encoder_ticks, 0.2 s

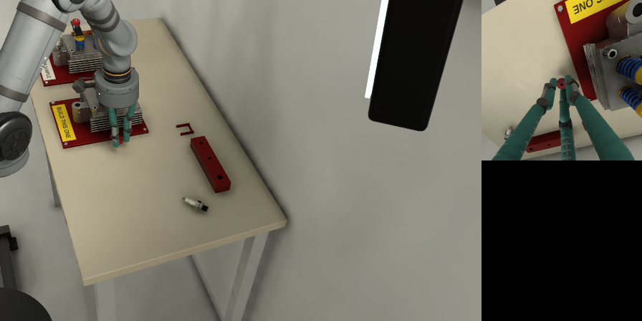R joints 31 -67 35 115 -9 34 6, 472 119 891, 0 0 -100, -35 94 0, 21. Torso joints 781. Base. Camera 224 -830 1808, 40 59 -70, 89 -42 15
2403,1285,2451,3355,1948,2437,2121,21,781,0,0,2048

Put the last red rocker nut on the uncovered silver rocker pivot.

2373,1298,2386,3337,1923,2532,2025,17,781,0,0,2048
